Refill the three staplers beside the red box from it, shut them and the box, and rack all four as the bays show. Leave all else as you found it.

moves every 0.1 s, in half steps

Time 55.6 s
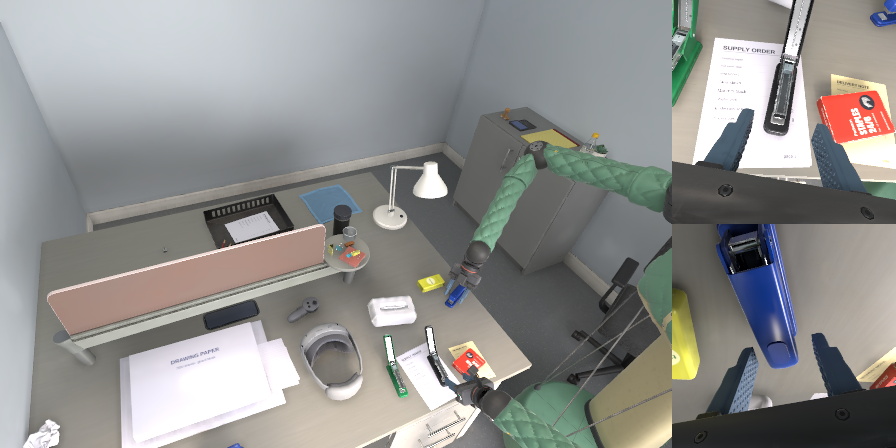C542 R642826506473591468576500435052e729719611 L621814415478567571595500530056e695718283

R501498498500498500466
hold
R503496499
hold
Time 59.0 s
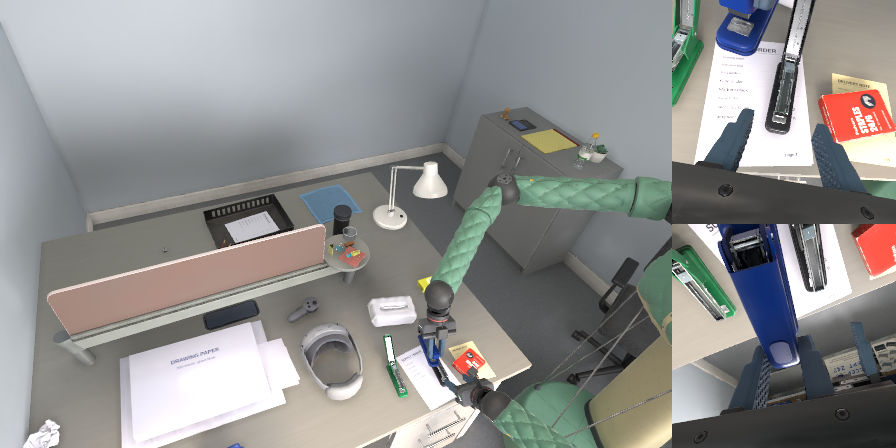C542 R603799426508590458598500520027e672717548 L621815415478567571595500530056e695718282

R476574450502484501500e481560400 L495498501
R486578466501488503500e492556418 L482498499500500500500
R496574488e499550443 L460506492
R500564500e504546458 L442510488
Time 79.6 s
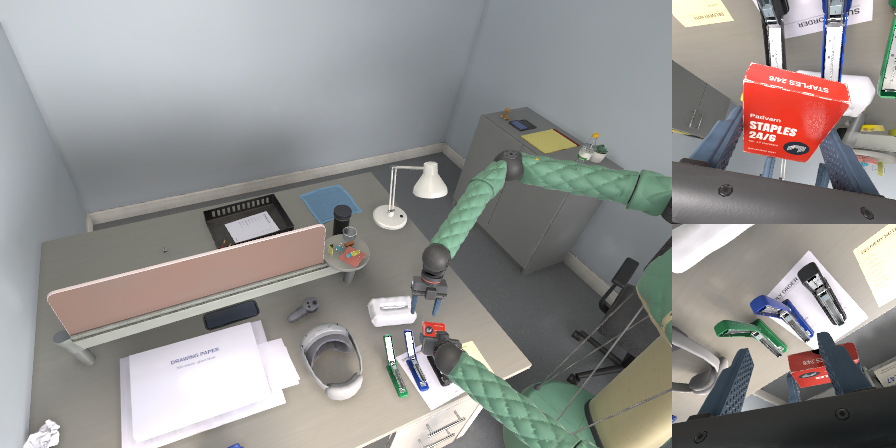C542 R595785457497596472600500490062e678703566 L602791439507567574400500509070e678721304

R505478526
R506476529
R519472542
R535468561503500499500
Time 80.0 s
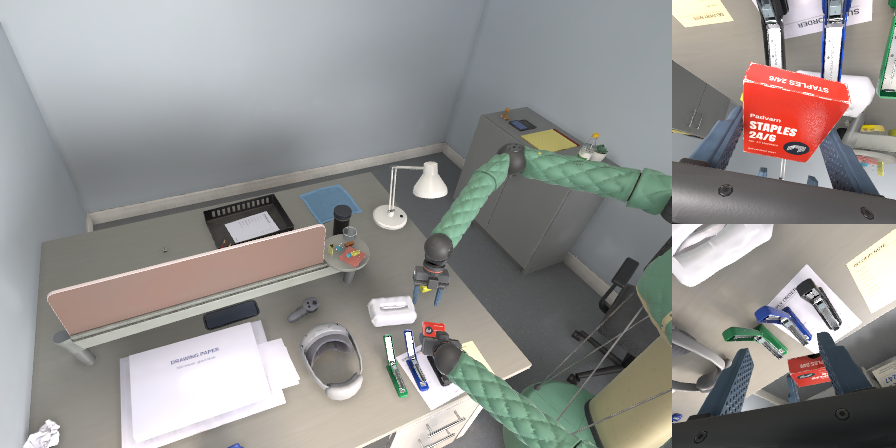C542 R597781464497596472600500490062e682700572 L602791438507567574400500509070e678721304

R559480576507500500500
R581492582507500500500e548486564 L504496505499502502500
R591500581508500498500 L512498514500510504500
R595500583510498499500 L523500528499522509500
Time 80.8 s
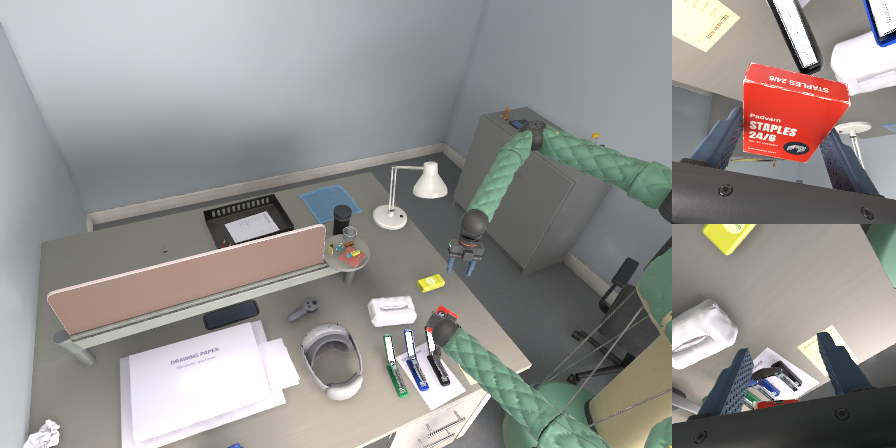C542 R635780501498599484600501491062e711693604 L615793457527571565420479556070e671724317

R598502581510500499500 L567510590509572531500e467532597
R598500581511500497500 L566514587515572530500e472536600
R597502580509500496500 L563532581518568525500e480546602
R596502577508500498500 L558550577521564520500e488558608
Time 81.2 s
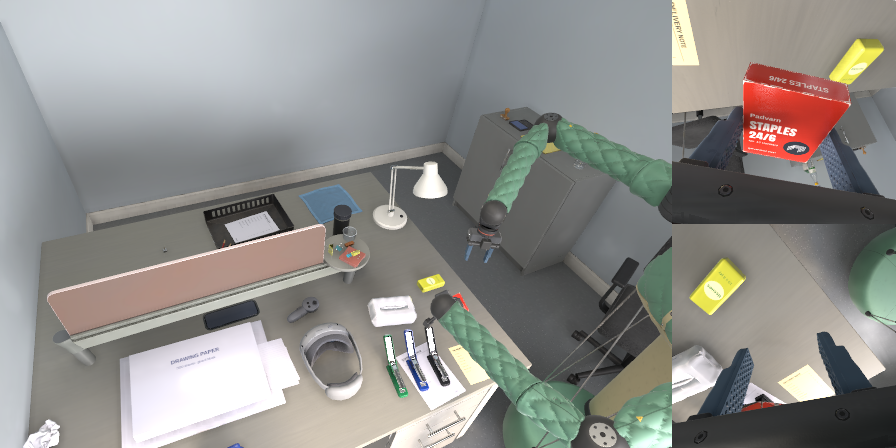C542 R656781519499600490600500490062e731691617 L629799476544572554464459584070e666731336

R596504577510500499500 L554566573521560515500e499568609
R593502578510500499500 L553574570521558515500e503566614
R593502578510500499500 L551574566524556515500e506560614
R587502569508500498500 L545566558523548512500e508550606
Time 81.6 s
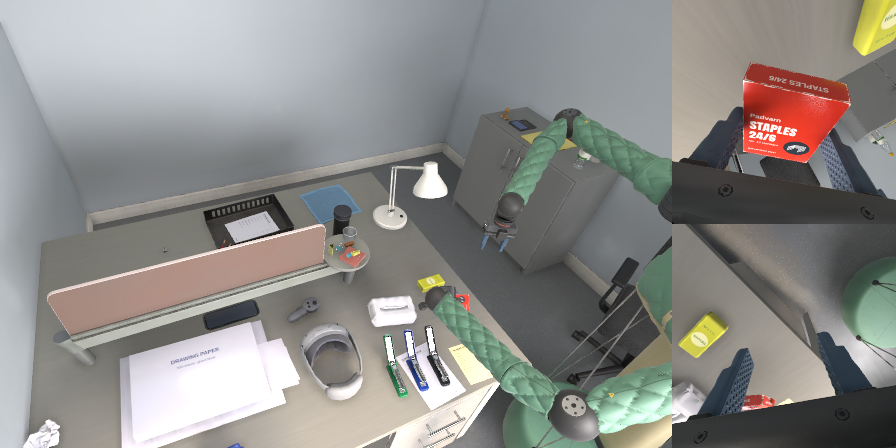C542 R676782536499600497600501490062e754689627 L639816491558568544506443582070e666743357

R567500552507500497500 L535550542518536509500
R542498530505500499500 L520528524513522506500
R519498511 L509514508508510507500
R504498500 L505504503498500511500
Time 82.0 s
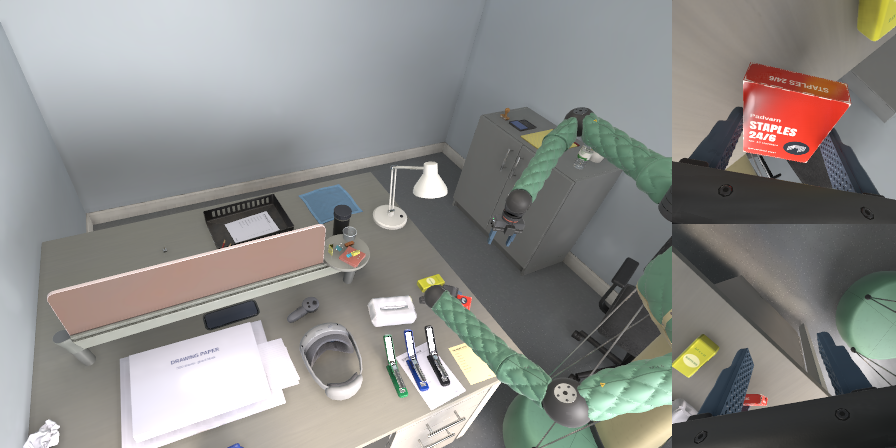C542 R684782543499600500600501490062e767689630 L643822497561568541520437575070e668749367

L503502499482494526500
L506504501467492539500
L509502501458488550500
L509502501456488553500e459410548
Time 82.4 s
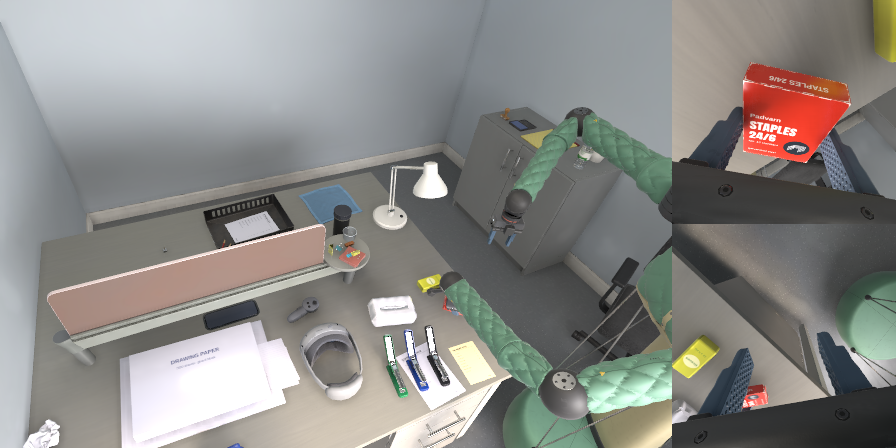C542 R684782543500600500600500490062e767689630 L645824497534591524529466590070e662738367

L508498498460488555500e463412562
L508498495467488550500
L513494494482490550500
L516490493494494548500
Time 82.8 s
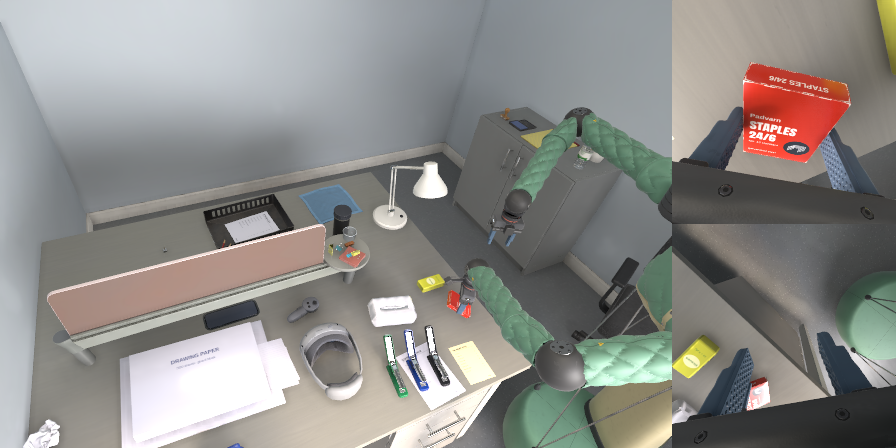C542 R684782543500600500600500490062e767689630 L647824497495600506529496596070e656721376

L511492493501498529500
hold
L501498498
hold
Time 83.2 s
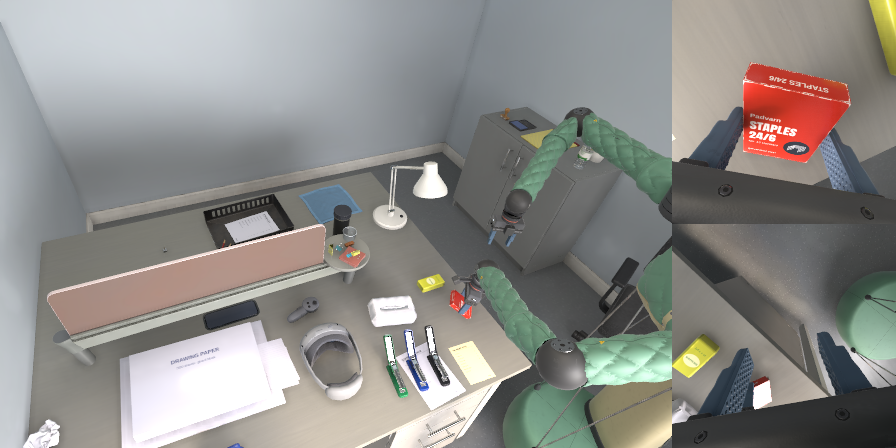C542 R684782542500600500600500490062e767689630 L647823496487599507529497596070e655719376

hold
hold
L502496497
R503496495 L503496495499500502500
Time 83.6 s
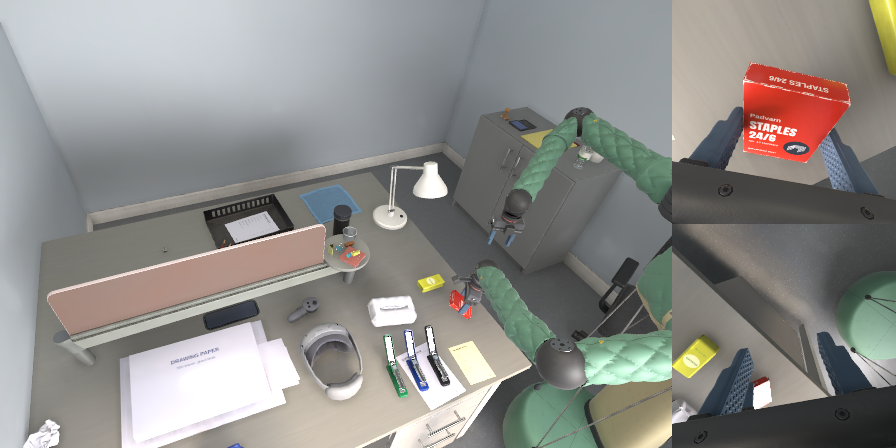C542 R684782543500600500600500490062e767689630 L647823497487599507529497596070e655719376

hold
hold
L501498498
hold
L507494497502500513500
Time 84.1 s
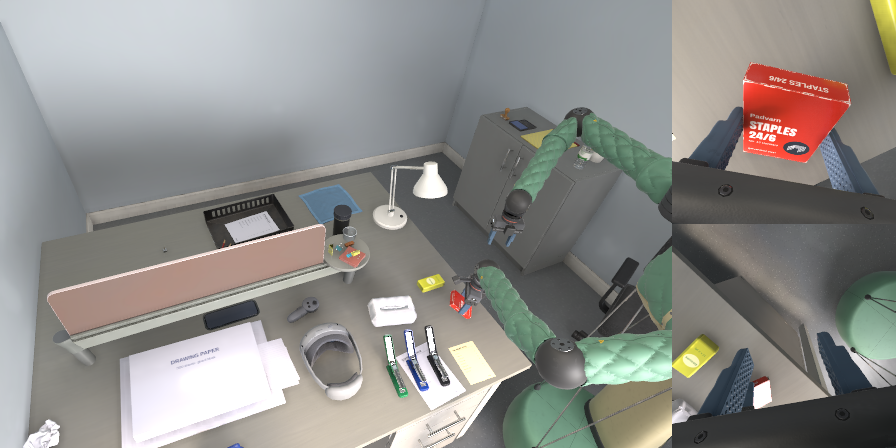C542 R684782542500600500600500490062e767689630 L648823496486599506528498596070e655719376

L516490493507498535500
L527484491513498555500
L532480489516500566500
L535478489520500568500
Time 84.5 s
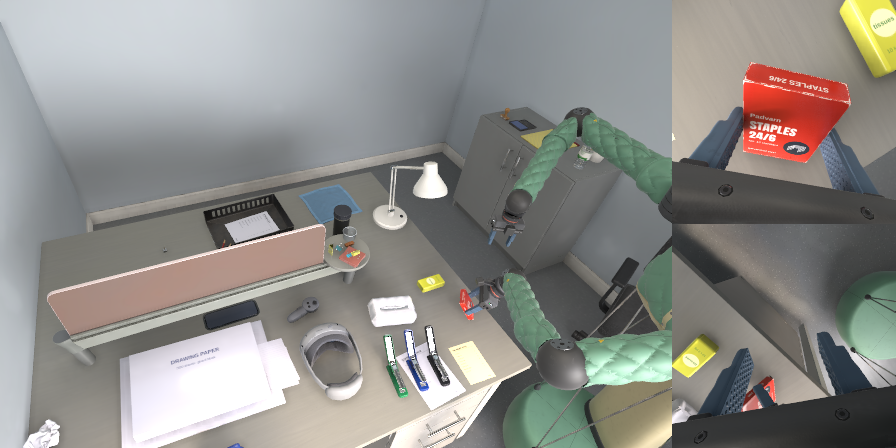C542 R684782542500600500600500490062e767689630 L652821495453587513528500596070e655718376

L540480489520500571500
L537484490520500568500
L534490490516500559500
L530494493513500548500e514538539
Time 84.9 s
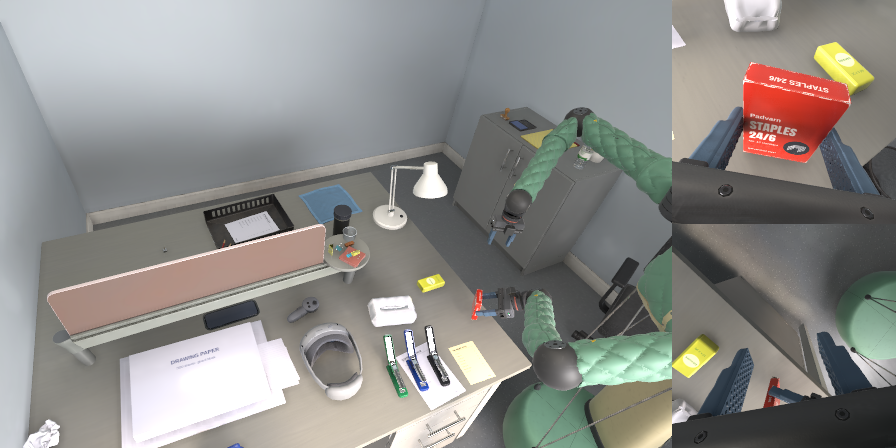C542 R684782542500600500600500490062e766689630 L661818492416549525528500596070e658727380

L523498493510500537500e515538525
L518498494509500527500e517546506
L513498494506500518500e518546494
L508498495503500511500e513532494
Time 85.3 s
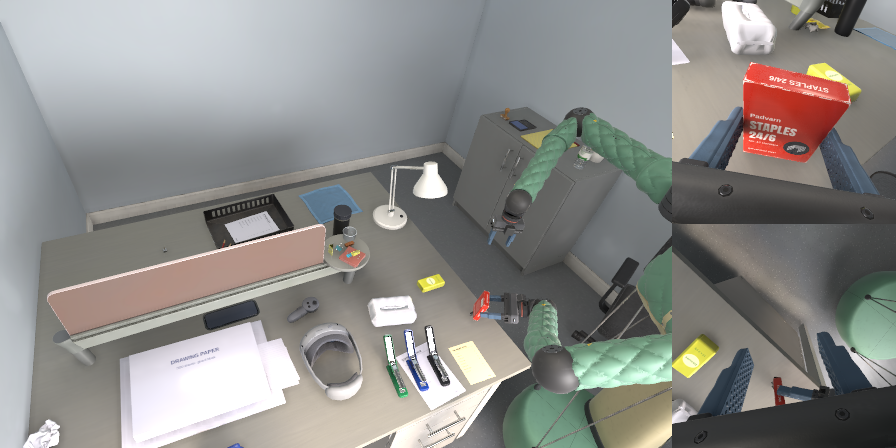C542 R684782542500600500600500490062e766689630 L664818491409532527528500596070e661736382

L504498498e507516500
L500496500499500497500
L495496501497500486500
L490494501492500474500
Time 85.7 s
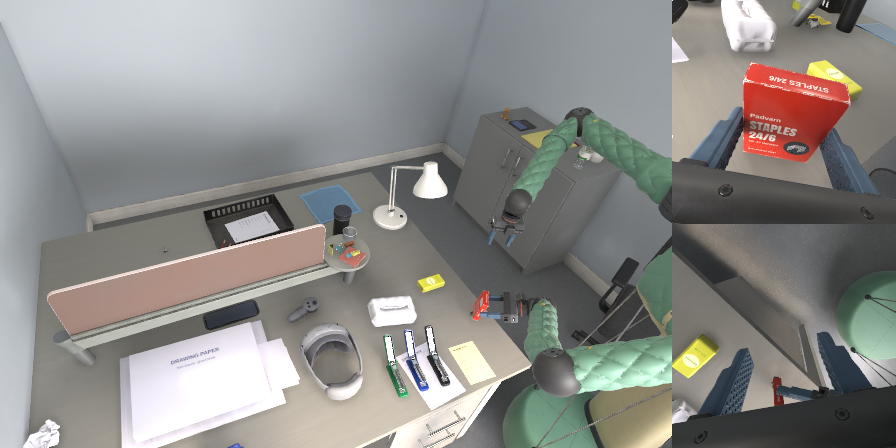C542 R684782542500600500600500490062e766689630 L663818492411538526528500596070e662737380

L486494501489500465500
L483492501490500463500
L484492504490500466500
L486492503492500471500
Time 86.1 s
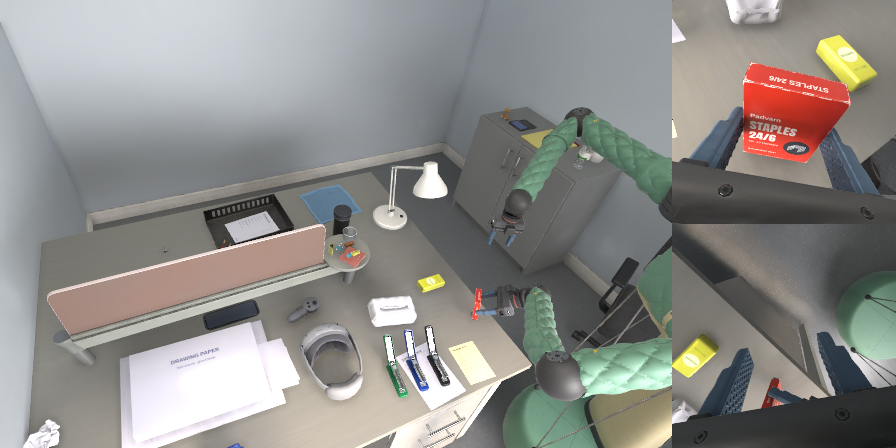C542 R684782542500600500600500490062e766689630 L660817493422559523528500596070e659731375

L486492503494500475500
L486494503494500475500e492476498
L485496502492500474500
L482498503492500471500
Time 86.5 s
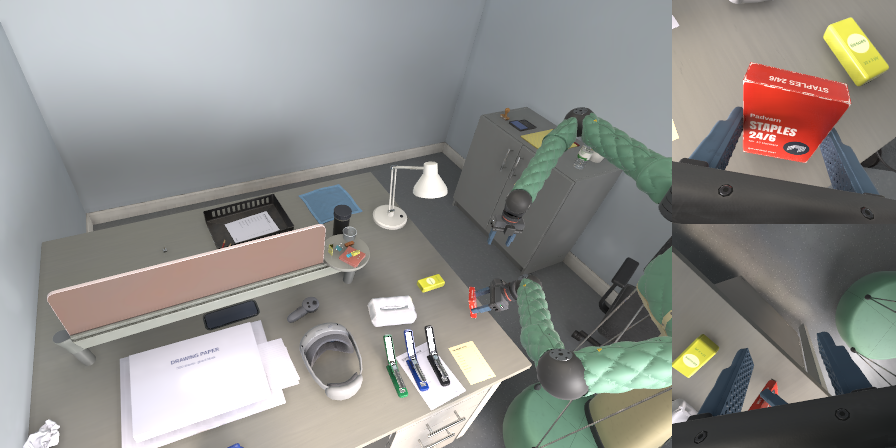C542 R684782542500600500600500490062e767689630 L656816494437575518528500596070e657725373

L478502505490500463500
L473504507488500458500
L473504507488500455500
L475504506488500458500
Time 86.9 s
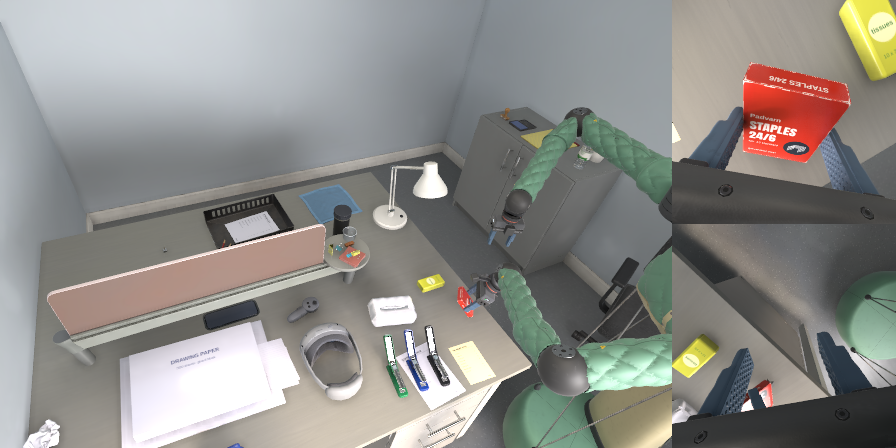C542 R684782542500600500600500490062e766689630 L649818496464593510528500596070e656720373

L481506505491500464500
L484506504493500470500
L486506503493500473500
L487508502492500474500
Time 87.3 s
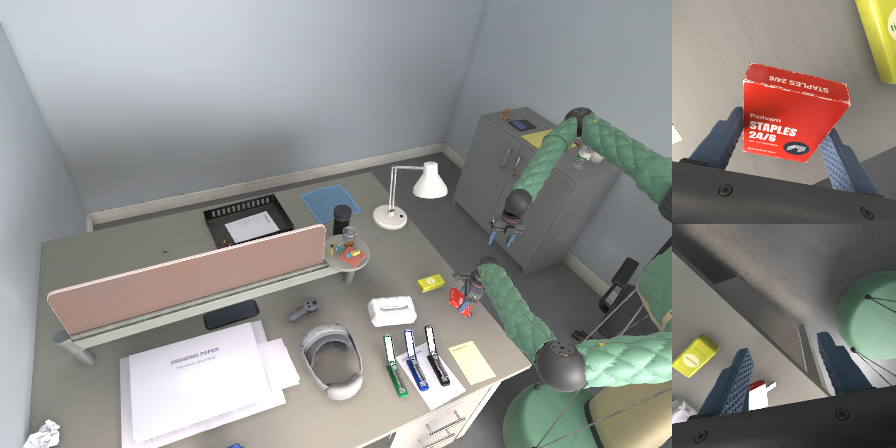C542 R684782542500600500600500490062e767689630 L645820497486599504528500596070e656720376

L486508503494500475500
L486506503493500477500
L486508501492500479500
L486508503494500480500
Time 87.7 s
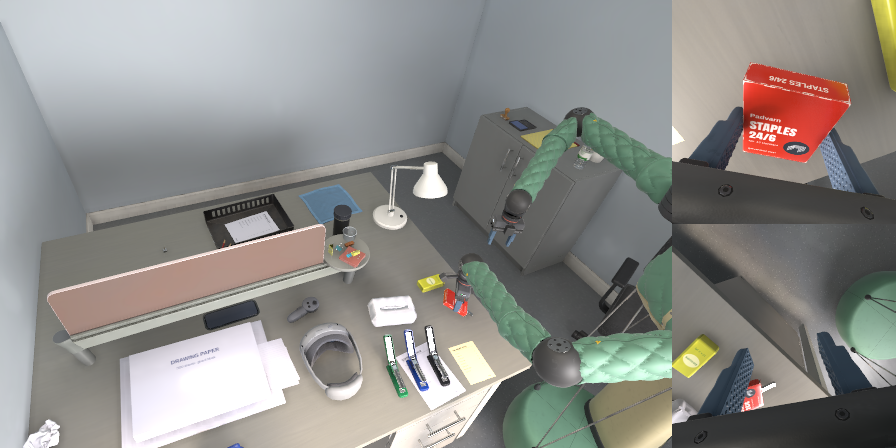C542 R684782542500600500600500490062e767689630 L642822498504600499528500596070e657723380

L487508502494500480500
L486506501495500481500
L482500503495500485500
L475496506496500491500e505508545
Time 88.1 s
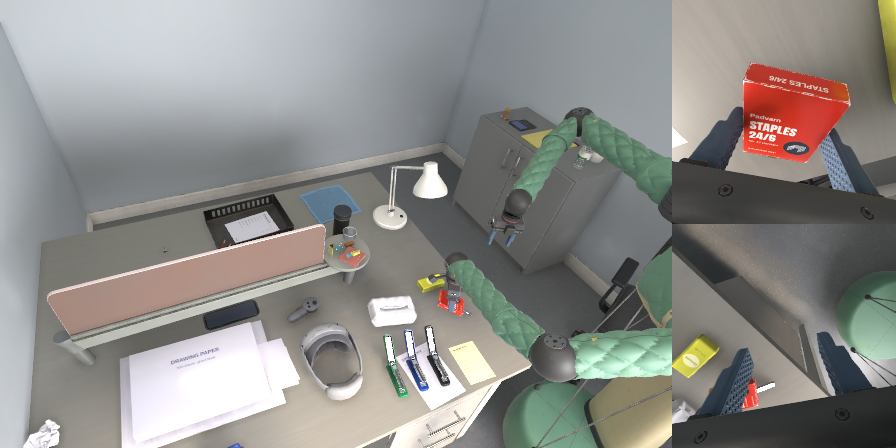C542 R684782542500600500600500490062e767689630 L638824499517598495528500596070e658726385

L466492510499500495500e505502543
L462490509500500500500
L466488510502500504500
L476490504
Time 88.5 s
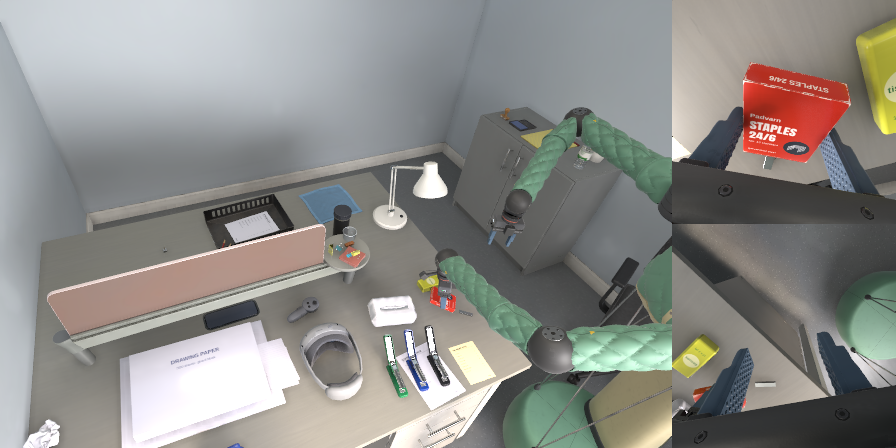C542 R684782542500600500600500490062e767689630 L630823502517598495528500596070e658726390

L488492500501500503500
hold
hold
hold
L502488497
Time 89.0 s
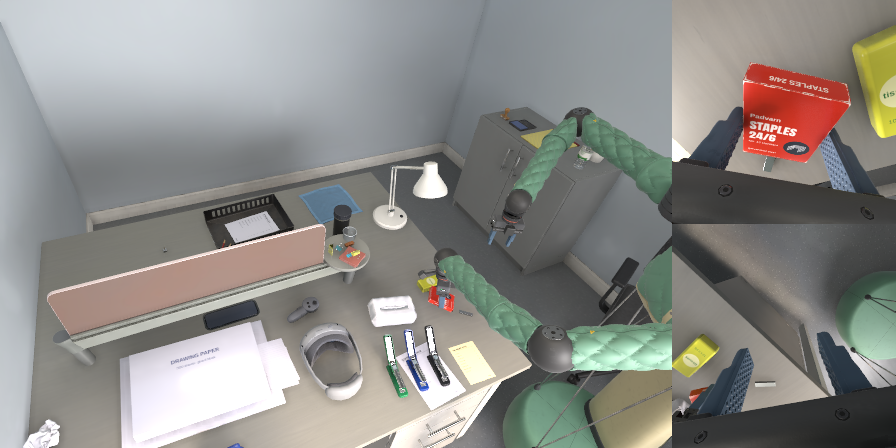C542 R684782542500600500600500490062e767689630 L629822502516599495528500596070e658725390

L506478494502500497500
L520470486509502482500
L538466476518504466500
L558472463527504448500e515552444
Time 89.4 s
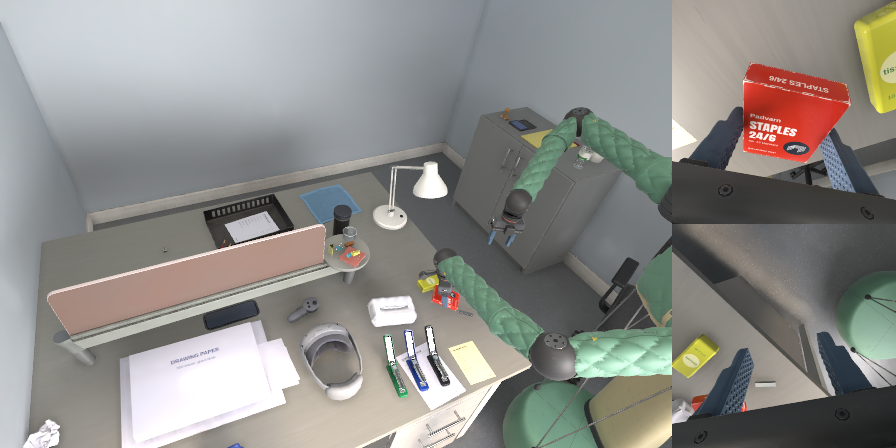C542 R684782542500600500600500490062e766689630 L632818500525597499529493596070e658727383

L574478451532506435500e526574438
L580478446537508427500e538592441
L576478448537508427500e545596457
L562480456531506437500e542582477
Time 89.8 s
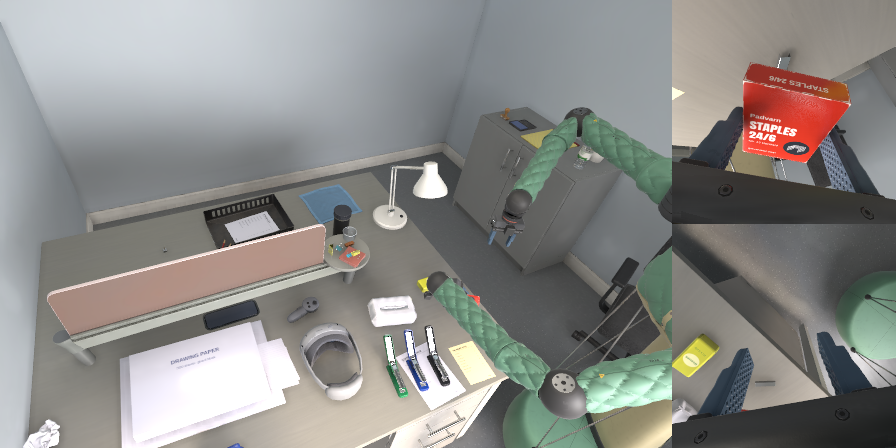C542 R684782542500600500600500490062e767689630 L649812489571567520519454587070e665743367

L546486467524506453500
L526492483517502473500
L509502494507500492500
L496512500495498516500
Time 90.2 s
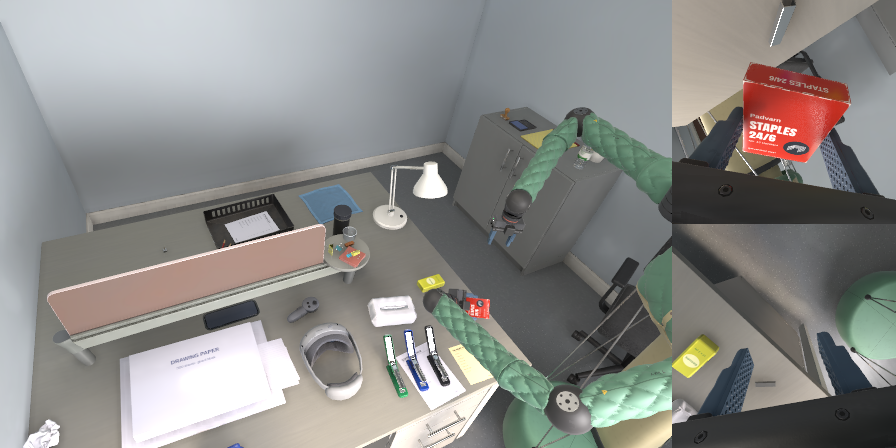C542 R684782542500600500600500490062e767689630 L655811484585547526509440580070e670752364

L485520505487494537500
L477524507478492555500e472448500
L473528507475490564500e466432503
L468526506472490569500
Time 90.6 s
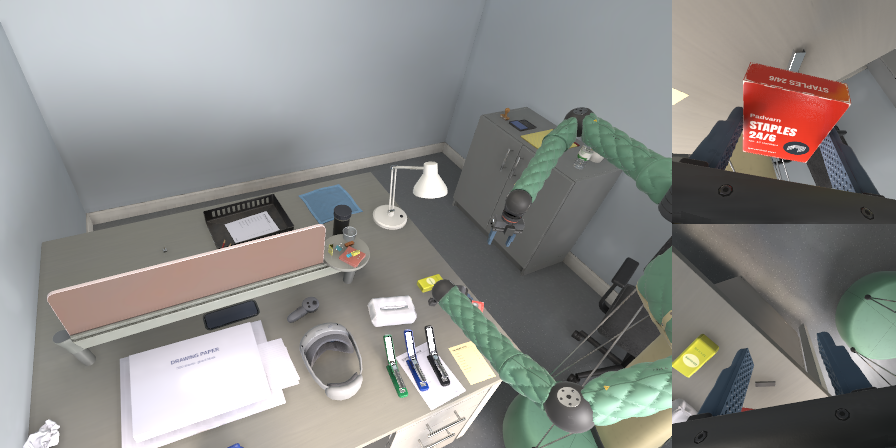C542 R684782542500600500600500490062e767689630 L650817486561577521523458588070e665742362

L467526504472490569500
L472522504476490567500
L477516503480490563500
L489506498490492559500e482456522
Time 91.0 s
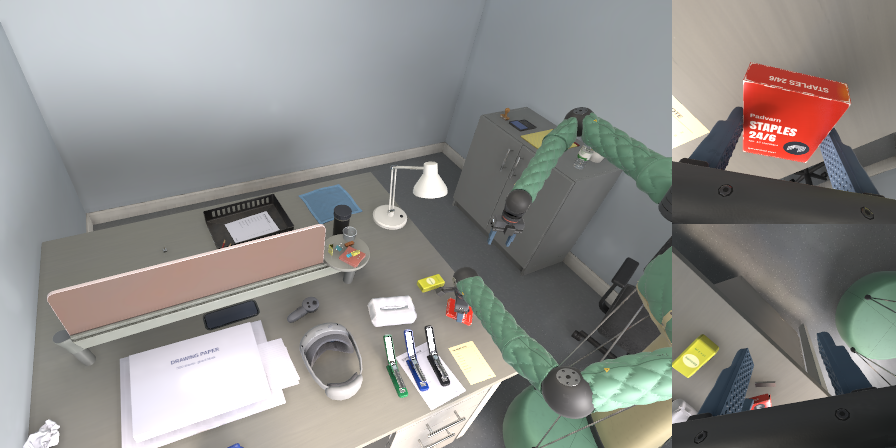C542 R684782542500600500600500490062e767689630 L643823487515599507529489595070e659729365

L503498495498494557500
L517492492505496554500
L524486491510498557500
L527482491514498562500e496488502
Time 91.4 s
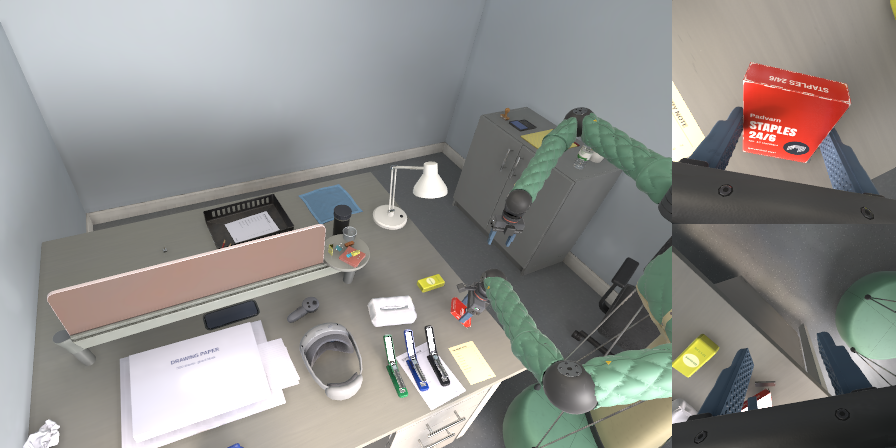C542 R684782542500600500600500490062e767689630 L645822486478597508528499596070e657723363

L531480491517500564500e501504505
L534480490518500567500
L535484489520500568500
L537486490519500565500
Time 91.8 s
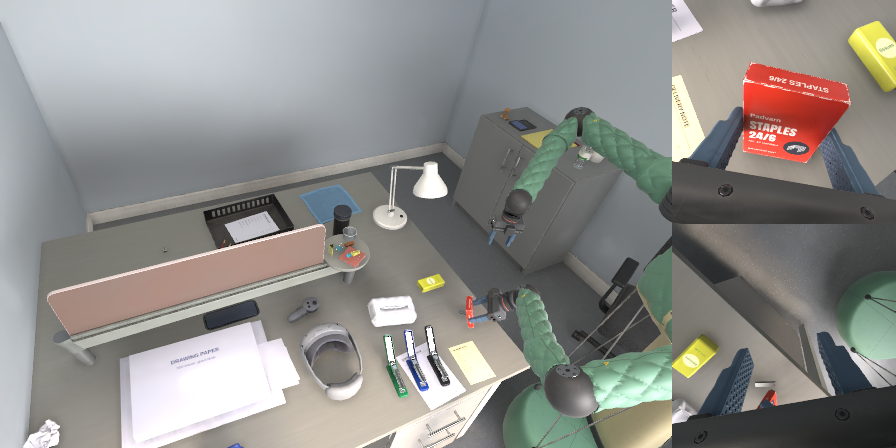C542 R684782542500600500600500490062e767689630 L653818484431569520528500596070e659727363

L532488489517500557500
L527494491514500546500
L523498493510500537500
L516498496508500526500
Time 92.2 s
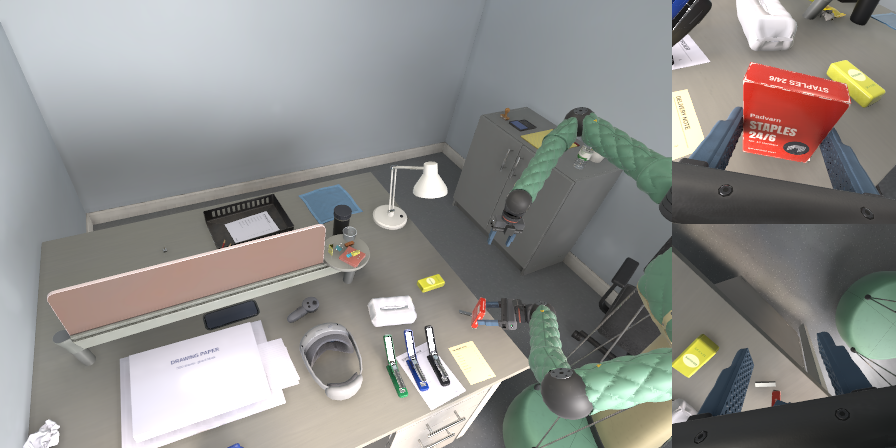C542 R684782542500600500600500490062e766689630 L659817483412539527529500596070e662737367

L510498495504500516500e505514519
L507498497502500508500e501506514
hold
L498496499499498495500
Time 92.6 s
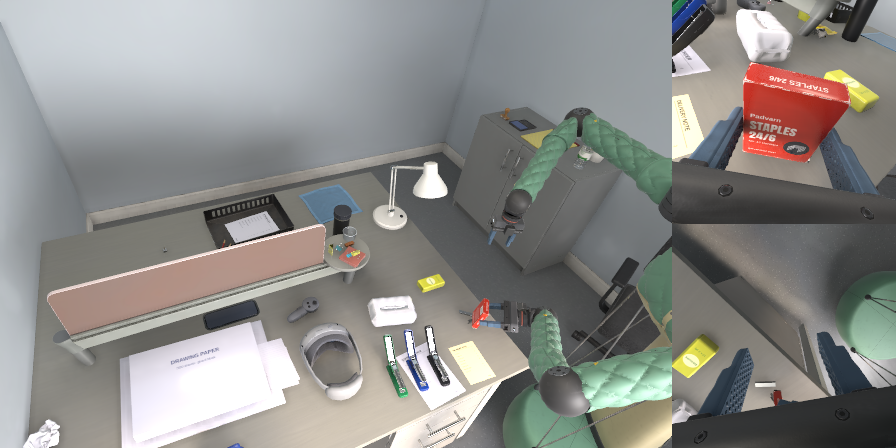C542 R684782542500600500600500490062e767689630 L660817482409531527529500596070e662738369

L494496499496500484500
L487494502492500471500
L485494502488500462500
L485492502490500463500
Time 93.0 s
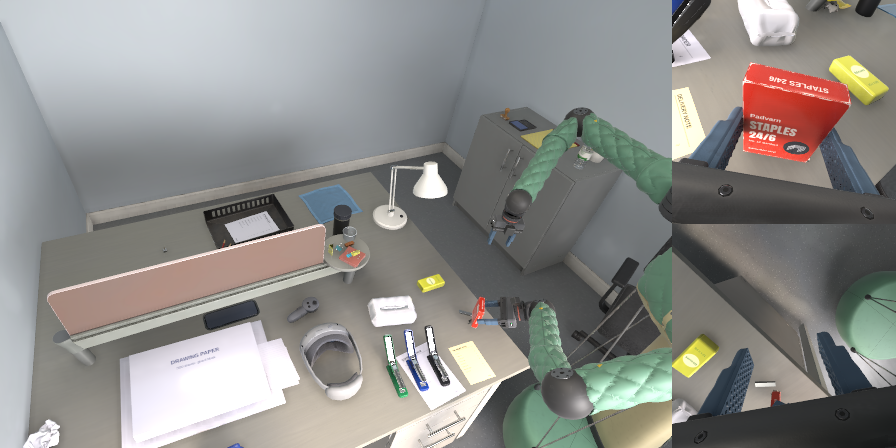C542 R684782542500600500600500490062e767689630 L658817483417550524528500596070e661734365

L486492503493500470500e488466493
L486492503493500473500
L486492503492500474500
L485494502492500474500
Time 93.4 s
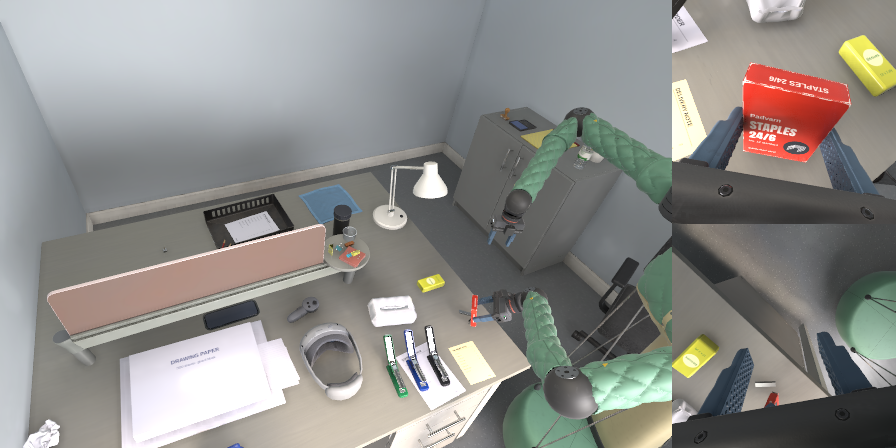C542 R684782542500600500600500490062e767689630 L654816484429568521528500596070e659727363

L483496501492500474500
L479500504491500469500
L475504506489500460500
L471504508488500458500
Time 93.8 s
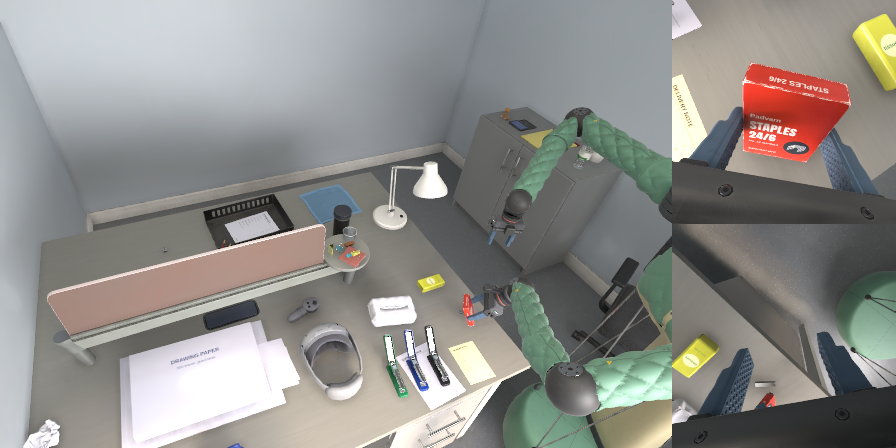C542 R684782542500600500600500490062e767689630 L649817485448584515528500596070e657721363

L471504508487500457500
L478506505489500460500
L482504503490500466500
L485506502493500470500
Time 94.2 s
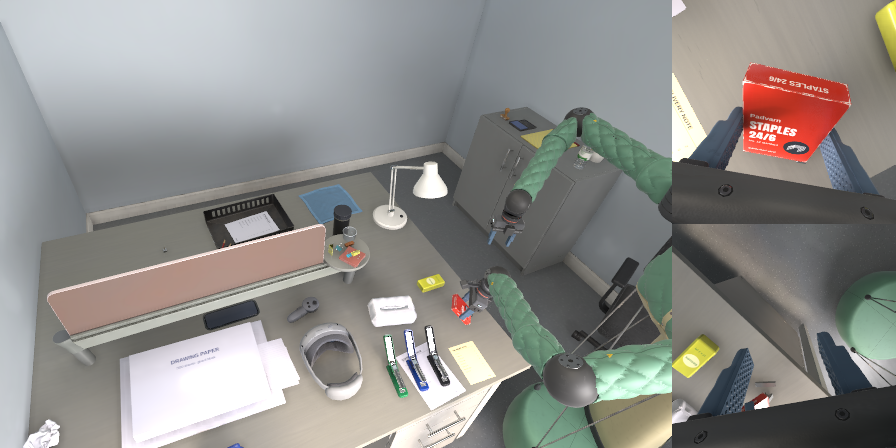C542 R684782542500600500600500490062e767689630 L644819487474596507528500596070e655717366

L485506502493500473500
L486508503492500474500
L486508503494500475500
L486508503493500477500
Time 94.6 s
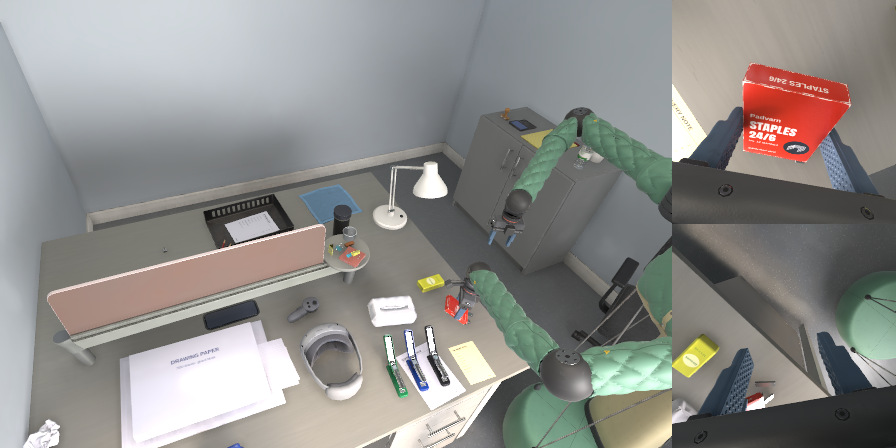C542 R684782542500600500600500490062e767689630 L641820488492600502528500596070e656719370

L487508502495500478500
L487508502494500480500
L487506502494500480500
L485504502494500482500
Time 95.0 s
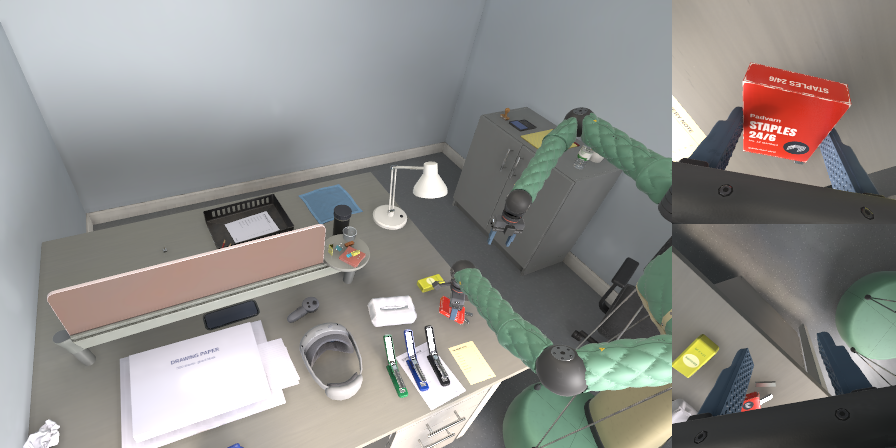C542 R684782542500600500600500490062e767689630 L637823489511599497528500596070e657723375

L481502505497500486500e505514543
L471496508498500492500e504508544
L462490509e502506543
L463488508e502504536
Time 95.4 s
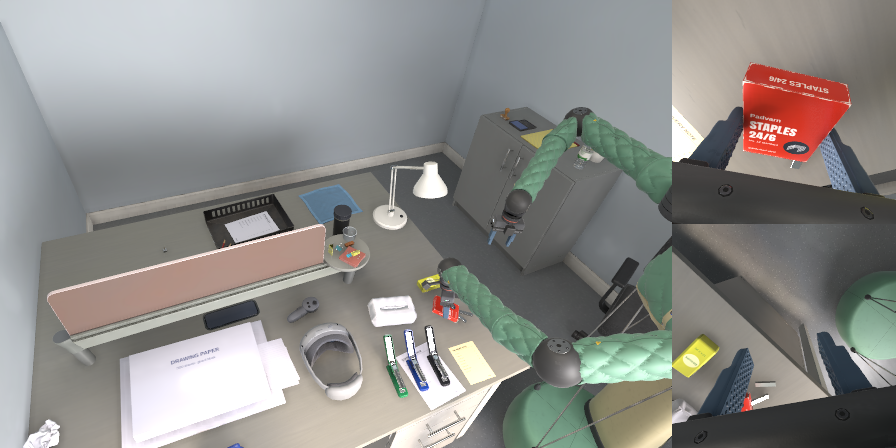C542 R684782542500600500600500490062e767689630 L632823491518598495528500596070e657723380

L468488506501500503500
L479490504
L495496501501500503500
hold
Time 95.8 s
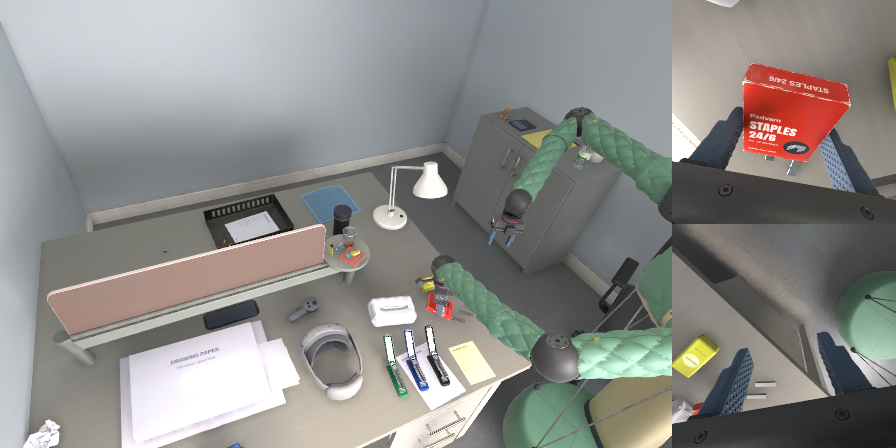C542 R684782542500600500600500490062e767689630 L625822492517598495528500596070e657723383

hold
L502486497
L509476494497500498500
L529464483485498491500
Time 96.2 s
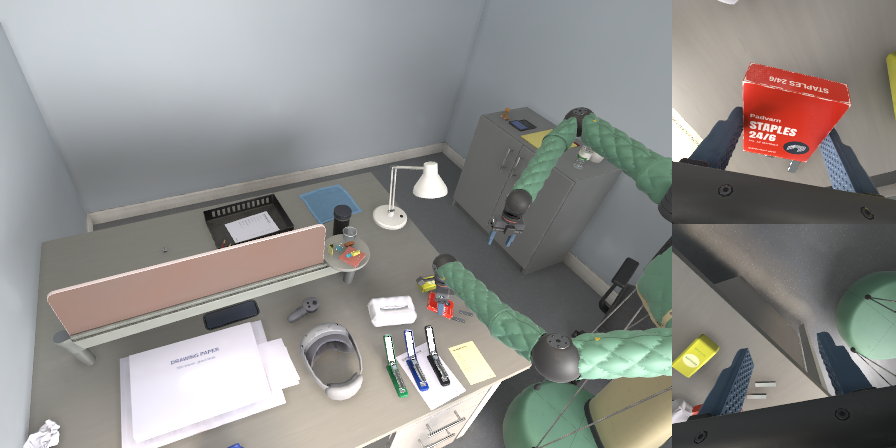C542 R684782542500600500600500490062e767689630 L626820492517598494528501596070e656721382

L555458468469496481500
L587456450451494473500e499482548
L612458439437494464500e503492560
L623456437432492458500e505496569
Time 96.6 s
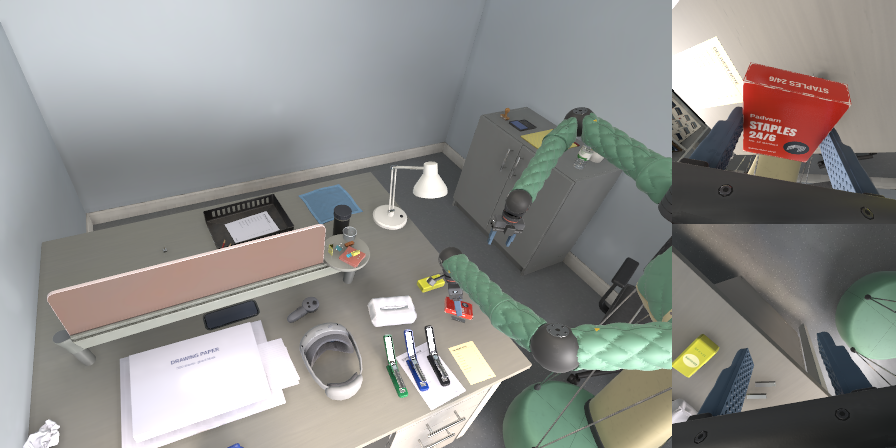C542 R684782542500600500600500490062e767689630 L640813484532590470526522594070e655717388

L618454436432492458500e503478577
L598458447440494464500e505484569
L576468460449494472500e511510551
L543484475468496483500
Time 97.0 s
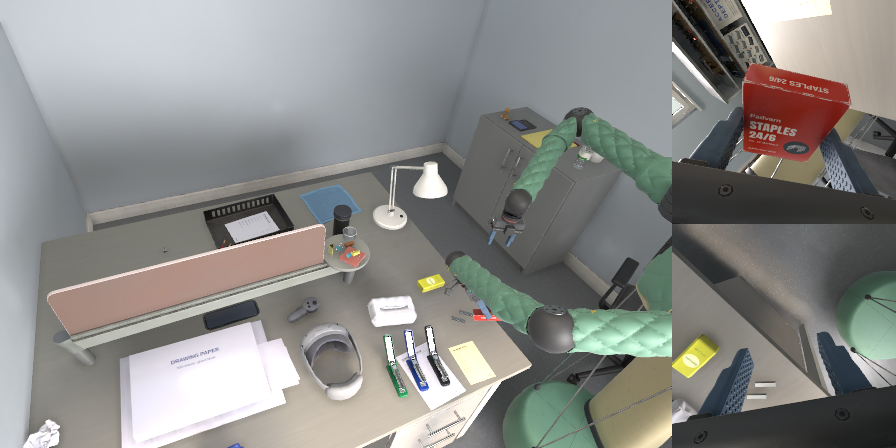C542 R684782542500600500600500490062e766689630 L664804471556552436533557575070e656714397

L513496489487500494500
L487514499508504510500
L468528506527506521500
L452538510544508531500e493486470
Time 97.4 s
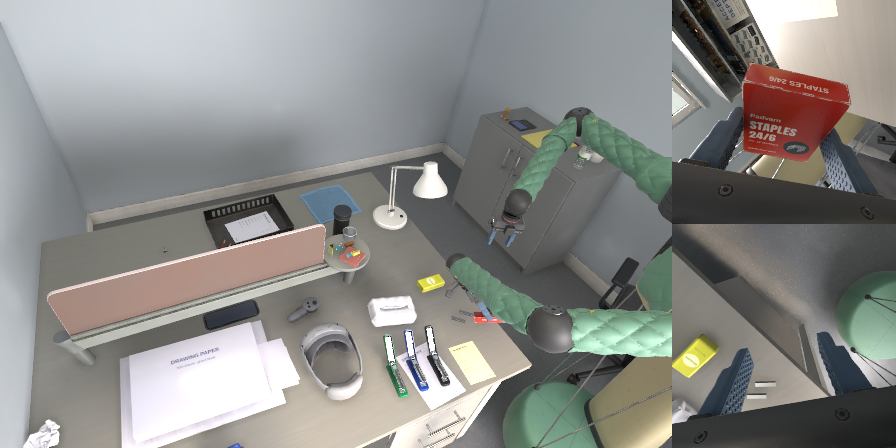C542 R684782542500600500600500490062e766689630 L663806471554554435533558575070e656714397

L440546515556510539500e489482456
L435546519560510544500e491488441
L435546522562510545500e494494433
L439540519560510544500
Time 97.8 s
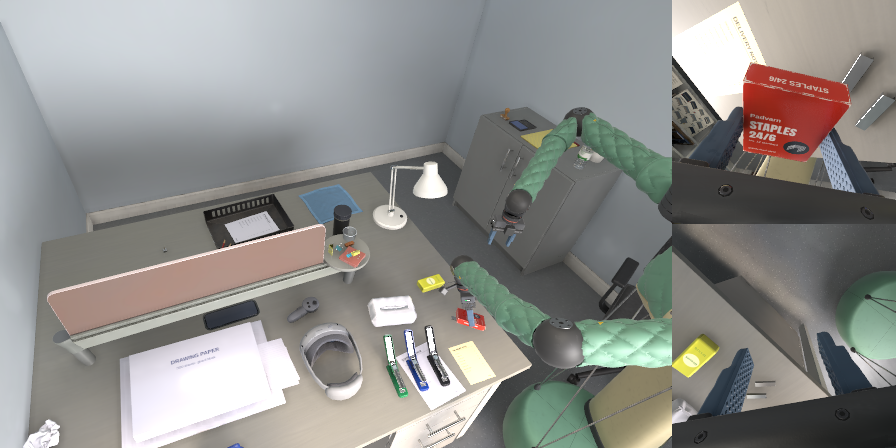C542 R684782542500600500600500490062e767689630 L650816475530587461526532591070e653709383

L447532517555510545500
L470518510545508546500
L493506503536506548500
L512496496528506550500
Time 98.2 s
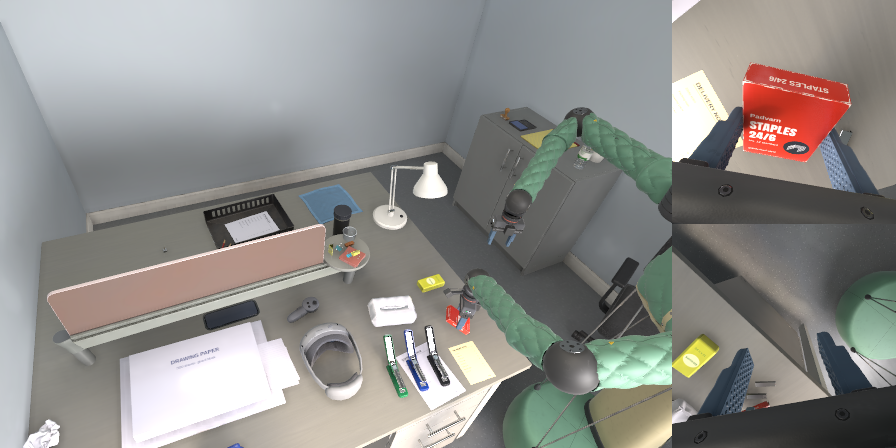C542 R684782542500600500600500490062e767689630 L641823478496600495526506596070e653708367

L523488493523504551500
L529484492520502556500
L530482490518500560500
L532482489518500563500
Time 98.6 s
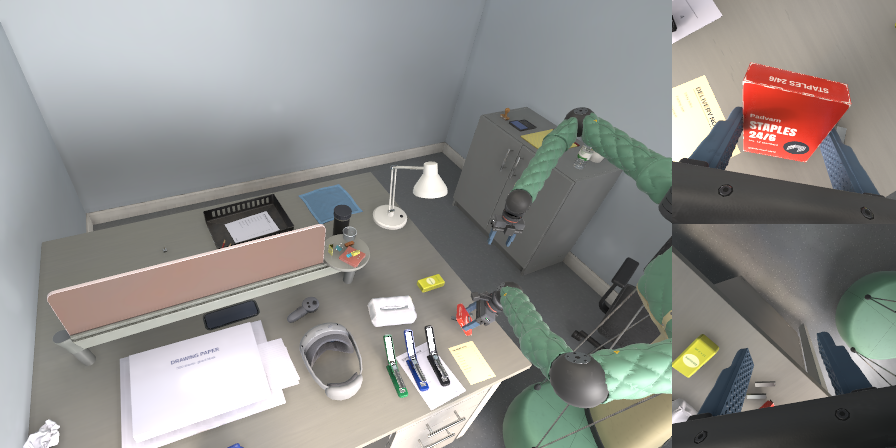C542 R684782542500600500600500490062e767689630 L646820476453587513528500596070e654710361

L533484487521502566500
L532484489519500565500
L534488490518500560500
L530492493514500550500e518566520
